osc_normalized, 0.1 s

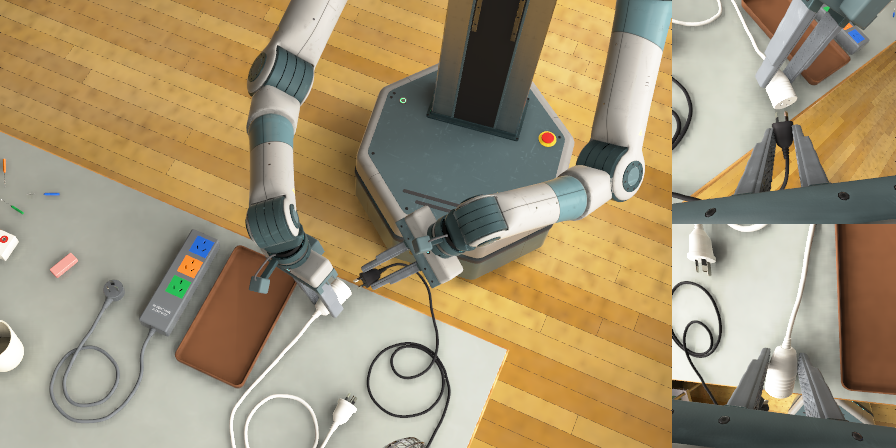R 778 -134 31, 5 35 -94, -37 -86 -34, 39. L 702 -65 40, 23 -60 -77, -61 -70 37, 24. Camera 1382 88 1652, -42 -14 -90, -31 95 0

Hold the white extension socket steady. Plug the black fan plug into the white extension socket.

[0.000, 0.000, 0.000, 0.000, 0.000, 0.000, 1.00, -0.027, -0.026, 0.002, -0.038, 0.040, 0.089, 1.00]
